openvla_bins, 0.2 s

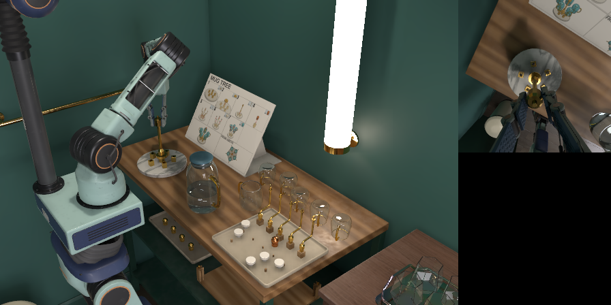R -273 -123 1985, 1 87 50, 99 5 -12, 28. Base. Camera 1894, -2 -86 -51

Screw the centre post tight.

128 128 128 128 204 172 35 128 128 128
